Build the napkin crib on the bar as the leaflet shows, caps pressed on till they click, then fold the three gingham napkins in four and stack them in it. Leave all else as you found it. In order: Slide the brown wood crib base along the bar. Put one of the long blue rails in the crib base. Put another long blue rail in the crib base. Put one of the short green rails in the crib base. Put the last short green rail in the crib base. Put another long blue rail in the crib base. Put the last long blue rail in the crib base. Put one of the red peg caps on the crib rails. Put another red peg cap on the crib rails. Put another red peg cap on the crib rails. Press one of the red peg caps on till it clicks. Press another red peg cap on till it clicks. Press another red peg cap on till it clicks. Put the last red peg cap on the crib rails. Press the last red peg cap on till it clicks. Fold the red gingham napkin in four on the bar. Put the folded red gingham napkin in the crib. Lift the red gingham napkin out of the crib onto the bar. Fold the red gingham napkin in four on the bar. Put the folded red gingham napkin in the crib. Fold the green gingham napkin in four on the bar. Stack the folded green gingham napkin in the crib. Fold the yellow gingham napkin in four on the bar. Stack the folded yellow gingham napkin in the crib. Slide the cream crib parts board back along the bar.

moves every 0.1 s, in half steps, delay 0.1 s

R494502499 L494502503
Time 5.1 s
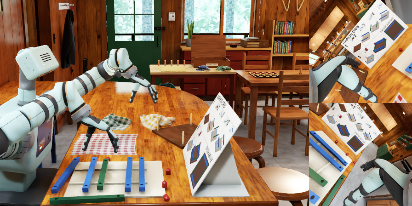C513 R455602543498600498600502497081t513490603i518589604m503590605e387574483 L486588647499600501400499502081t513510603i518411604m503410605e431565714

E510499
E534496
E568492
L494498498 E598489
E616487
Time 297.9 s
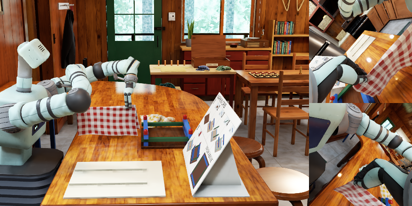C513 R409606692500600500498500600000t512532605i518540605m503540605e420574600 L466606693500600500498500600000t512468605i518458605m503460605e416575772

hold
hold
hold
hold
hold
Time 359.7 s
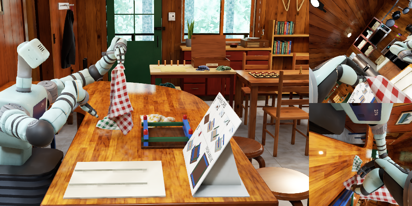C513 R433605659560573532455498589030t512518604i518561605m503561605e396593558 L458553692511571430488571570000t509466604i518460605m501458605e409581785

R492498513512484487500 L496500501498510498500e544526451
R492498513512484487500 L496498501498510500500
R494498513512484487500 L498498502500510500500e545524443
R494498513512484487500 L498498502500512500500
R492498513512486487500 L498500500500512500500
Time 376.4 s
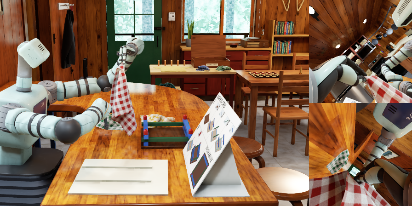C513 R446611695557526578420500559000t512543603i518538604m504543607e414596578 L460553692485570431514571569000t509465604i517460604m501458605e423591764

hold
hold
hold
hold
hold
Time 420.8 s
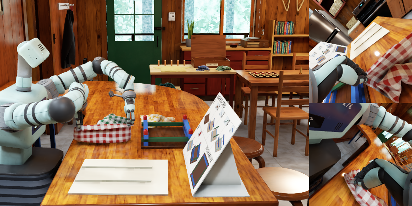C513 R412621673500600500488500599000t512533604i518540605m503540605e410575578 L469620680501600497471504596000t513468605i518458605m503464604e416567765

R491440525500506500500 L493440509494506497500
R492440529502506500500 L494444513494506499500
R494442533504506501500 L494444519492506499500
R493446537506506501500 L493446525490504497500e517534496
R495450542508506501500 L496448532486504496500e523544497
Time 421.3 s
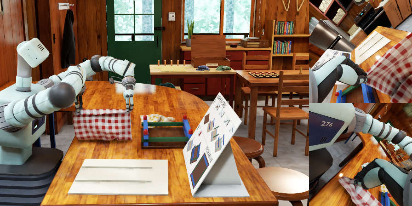C513 R411604680500600501494499600000t512533604i518540605m503540605e409564584 L468604683502599490477510597000t513468605i518458605m503464604e413565769

R497450542508504499500 L497452536486504498500e527552495
R497450542508504499500 L497452536486504498500e525552495
R497452542510504499500 L496452534486504498500e528548487
R495450542510504499500e516504532 L496450534486506498500e528546483
R495450540510504499500 L496450534486506496500e531544480
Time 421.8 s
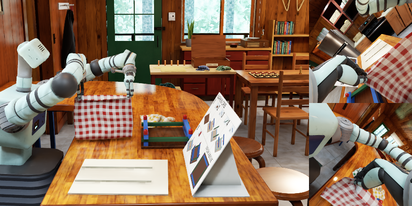C513 R411590691500600508499492600000t512533604i518540605m503540605e409558592 L468590693504597477482523596000t513468605i518458605m503464604e411573778

R495452540510504499500 L496452532486504496500t503470485e530542473
R496458536508504499500 L495458528486504498500e534536468
R496464530506504499500 L495464524488504499500e535530464
R495474522506504501500 L494474515492504499500e533520462
R494484513 L493484507e531514460
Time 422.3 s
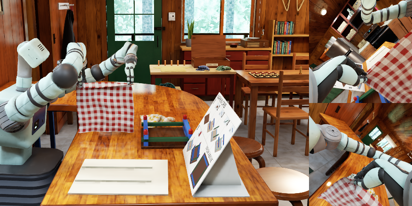C513 R412578702501599515502485599000t512533604i518540605m503540605e408551600 L469578701505594465486535593000t513468605i518458605m503464604e412580780

R496492503 L494492501498502498500
R494496499
hold
hold
hold
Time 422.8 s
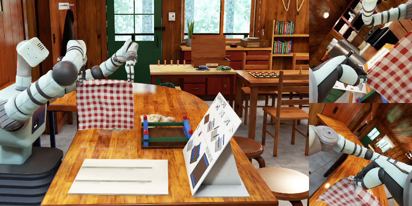C513 R411576704500599517503483599000t512533604i518540605m503540605e408549602 L469576703505593463488537592000t513468605i518458605m503464604e412581780

hold
hold
hold
hold
hold
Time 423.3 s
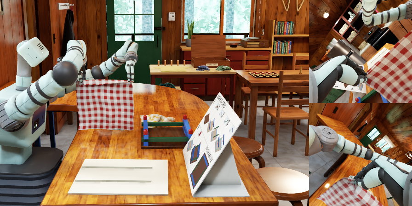C513 R411576704500599517503483599000t512533604i518540605m503540605e408549602 L469576703505593463488537592000t513468605i518458605m503464604e412581780

hold
hold
hold
R494498497 L491500493
hold
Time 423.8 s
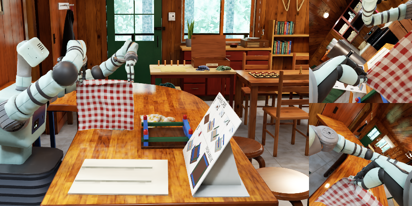C513 R412576704500599517503483599000t512533604i518540605m503540605e408549602 L469576703505593463488537592000t513468605i518458605m503464604e412581780

hold
R494500499
hold
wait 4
R494502513 L495502509
R496506528 L495504524502500498500
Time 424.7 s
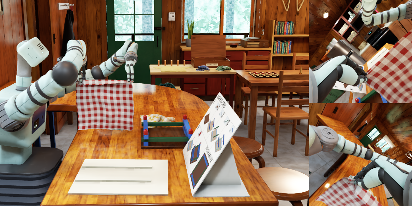C513 R411576703500599517503483599000t512533604i518540605m503540605e408549602 L469576702505593463488537592000t513468605i518458605m503464604e412581780

R499510542498500500500 L497508540504500499500e523520475
R499512552 L498512550506502501500e523522475
R501512557498500498500 L497514554506502501500e521518476
R501512555498500498500 L498512548506502499500e517512478
R499524538496500499500 L496524532508502501500
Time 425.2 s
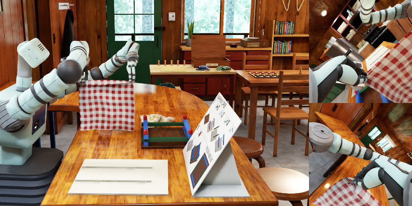C513 R413578715500599515503485599000t512533604i518540605m503540605e410549613 L470578714505594467487534593000t513468605i518458605m503464604e410584784

R500536518496502499500 L497536512510502501500
R503540492496502499500 L498540484510502499500
R504544472494500499500 L499544464510502499500
R499544462 L496544455510500499500
R495542459496500499500 L494542455508500499500
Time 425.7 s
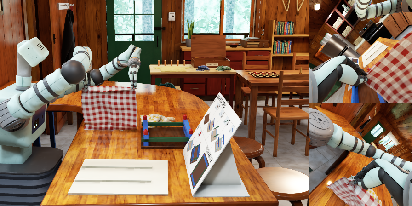C513 R415588718500600510503490599000t512533604i518540605m503540605e412551617 L472588716503597474487526596000t513468605i518458605m503464604e410587784

R493540459 L491538457506502499500
R493538461496500499500 L490536454506502499500
R493538459 L490536452506500499500
R493538459496502499500 L492538453506500499500
R493538457 L492536453506502501500
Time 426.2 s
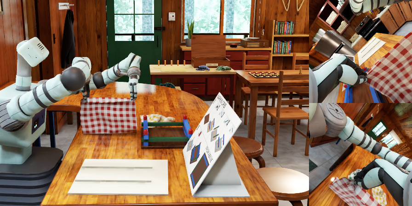C513 R414599707500600507502493600000t512533604i518540605m503540605e414556607 L472599705503598481487519597000t513468605i518458605m503464604e414590780

R493540457498500500500 L492536453506502501500
R493540459498500500500 L492536453506500499500
R493538459496500499500e511546463 L492536453508500499500
R493538459496500499500 L492536455506500499500
R493538461496500499500 L490538454506500499500
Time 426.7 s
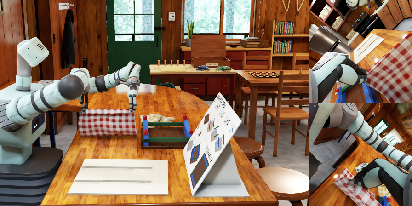C513 R414610694500600505503495600000t512533604i518540605m503540605e414561597 L471610693502599488487512598000t513468605i518458605m503463604e419594773

R493538461 L490538454506502501500
R493540461496500499500 L492536455506502501500
R493540461 L492536455506500499500
R493540461496500499500 L492536455506500499500
R493540461 L492536455506500499500
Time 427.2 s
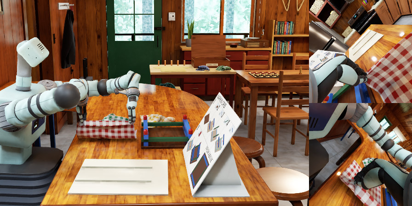C513 R414620683500600503502497600000t512533604i518540605m503540605e412567586 L471621681501600494487506599000t513468605i518458605m503463604e423597765

R493538461496502501500 L490536454506502499500
R493536459 L490532452506502499500
R493532457498500500500 L488528450
R494526453 L489522446502500500500e516512423
R492522451 L487518444
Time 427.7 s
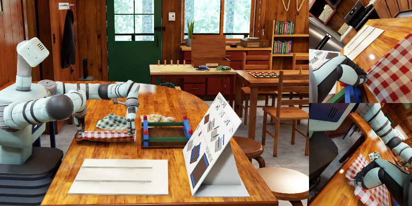C513 R414630670500600501503499600000t512533604i518540605m503540605e408575575 L471630669500600499487501599000t513468605i518458605m503463604e426600754

R492522453 L486518448500502498500
R493528461 L486524454
R494536481 L487532474
R496538501 L488534497
R495532511 L489526507
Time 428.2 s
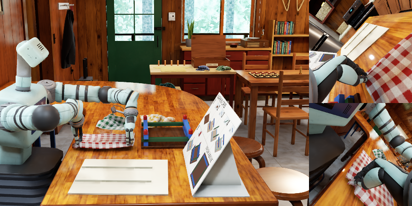C513 R413637658500600501503499600000t512533604i518540605m503540605e400581564 L470638657500600500487500599000t513468605i518458605m503463604e428602744

R494522513 L491516507
L488506502
hold
hold
R494504503 L486496496
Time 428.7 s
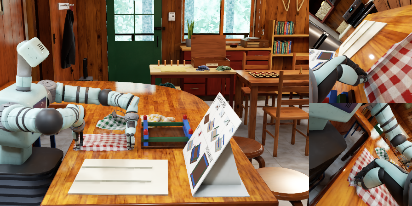C513 R413642660500600501503499600000t512533604i518540605m503540605e402584565 L471642658500600500487500599000t513468605i518458605m503463604e428605745

hold
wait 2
R493502505
hold
R495504507 L486496500
hold
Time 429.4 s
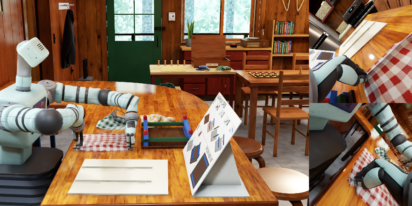C513 R413642659500600501503499600000t512533604i518540605m503540605e402584565 L471642658500600500487500599000t513468605i518458605m503463604e428605745

hold
hold
Rt504526488i497484492m501492495 Lt503473487i497518491m501506496
R494502503t503512495i499497498m500502499 L486496496t501487494i499505497m500495500
R494502501t501493500i500514502m500515500 L487496494t500506499i499489500m500485502
R494502501498500500500t501485500i500519500m499518500 L487498494t499515500i500483501m500475503
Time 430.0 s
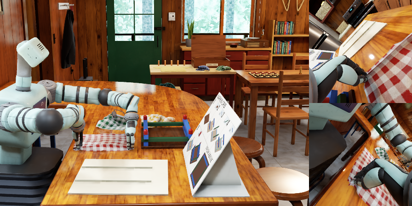C513 R413642660500600501503499600000t512534604i518542605m504543605e402584565 L471642658500600500487500599000t513467604i519457606m503461604e428605745

R494504499t501482501i499519500m500517500 L485498492t499518501i499483500m500479501
Rt500488500i499511499m500510500 Lt500512500m500488499
R494502501t500495500m500504500 L487496494t500504500i500496499m500497499
R494502499t500499500 L487498492
L485498492500504498500
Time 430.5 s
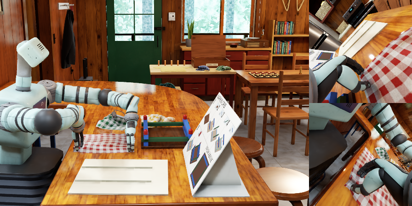C513 R413642658500600500502500600031t513518604i517561605m503561605e401584564 L471642657500600500487500599031t513482604i518439605m503439605e428605744

R494504501
R494504499 L485496494
L485496492
R494502501
L487498494
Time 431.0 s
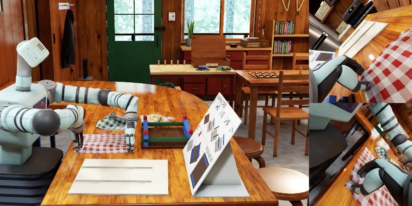C513 R413642657500600500502500600031t513517604i517561605m503561605e400584563 L470642656500600500487500599030t513482604i518440605m503439605e428605743

R496504503
R496504503
R494502503
hold
hold
R495486507 L486480500
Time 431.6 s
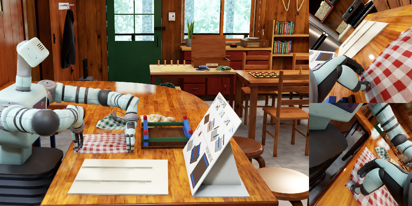C513 R413642657500600500502500600031t513517604i517561605m503561605e399584563 L470643655500600500487500599030t513482604i518440605m503439605e428605742

R495470509 L486464502
R495464511 L485458504
R495468511 L483462504
R495480509 L484476502
hold
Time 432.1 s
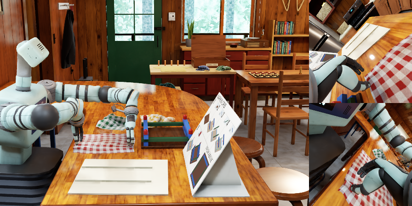C513 R413635658500600500502500600031t513517604i517561605m503561605e399579564 L470634657500600500487500599030t513482604i518440605m503439605e428601743

hold
L486498496
hold
hold
hold
R494502517 L484498514
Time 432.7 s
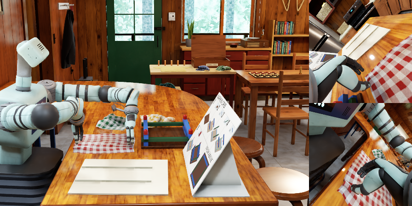C513 R413634658500600500502500600031t513517604i517561605m503561605e399579564 L471634657500600500487500599030t513482604i518440605m503439605e428600743

R494502531 L484498530500506498500
R492502545498498498500e547512544 L484498548500508500500
R489504553498496498500e550512551 L482498560500508500500
R489506557500496500500e549516557 L480498562498508498500
R489510557e546522552 L480502560500508498500
